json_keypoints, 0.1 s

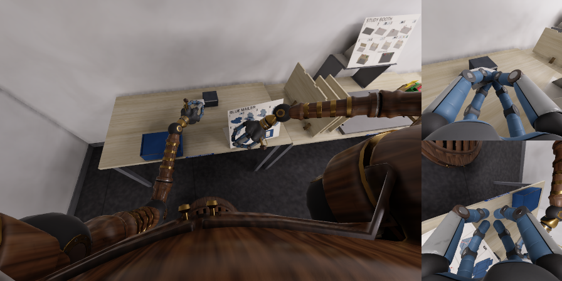R 464 -215 194, -1 63 -77, 76 50 40, 20, tips 0 -21 178, 19 0 178, 0 19 178, -19 0 178. L 787 -43 188, 79 -57 -22, -20 -58 79, 1, tips 0 10 178, 11 0 178, 0 -11 178, -11 0 179. Base. Camera 101 -13 901, 49 -7 -87, -15 -99 0
{"right": {"points": [464.8, -290.7, 287.2, 448.5, -224.5, 186.5, 478.7, -204.5, 202.5], "thumb": [0.0, -20.6, 178.4], "index": [19.4, 0.0, 177.8], "middle": [-0.1, 18.6, 178.3], "ring": [-19.0, 0.1, 178.1]}, "left": {"points": [691.6, 25.3, 214.0, 784.8, -49.0, 196.3, 789.0, -36.6, 179.6], "thumb": [0.0, 10.1, 178.2], "index": [11.0, -0.2, 178.1], "middle": [-0.4, -10.7, 178.4], "ring": [-11.5, 0.1, 178.9]}, "base": [0.0, 0.0, 0.000]}

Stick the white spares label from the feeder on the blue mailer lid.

{"right": {"points": [464.0, -245.8, 282.7, 457.3, -178.5, 181.8, 484.6, -158.8, 200.4], "thumb": [0.0, -20.0, 179.0], "index": [19.3, 0.0, 178.5], "middle": [-0.1, 20.0, 178.6], "ring": [-19.4, 0.1, 178.9]}, "left": {"points": [666.5, 57.3, 222.2, 759.4, -16.8, 202.5, 763.1, -4.9, 186.2], "thumb": [0.0, 1.9, 173.7], "index": [-2.9, -0.2, 169.7], "middle": [-0.4, 3.1, 169.8], "ring": [2.8, -0.8, 170.2]}, "base": [0.2, -0.2, 0.000]}
